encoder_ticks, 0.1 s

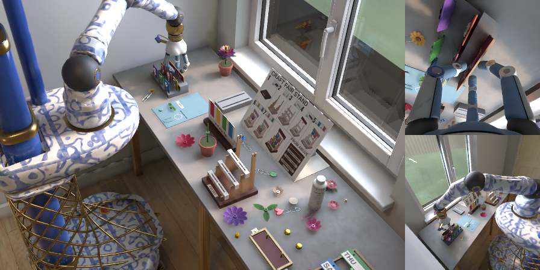R joints -48 70 -24 68 30 48 18, 534 333 66, 1 0 -100, 100 0 1, 26, tips 0 -21 147, 18 10 147, -18 11 147. Torso joints 501. Base. Camera -213 -1244 1320, 35 64 -69, 88 -48 0
1496,2841,1772,2821,2395,2596,2255,26,0,-21,147,18,10,147,-18,11,147,501,0,0,2048

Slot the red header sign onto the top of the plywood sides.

1497,2845,1773,2820,2395,2593,2255,26,0,-21,147,19,10,147,-18,11,147,501,0,0,2048
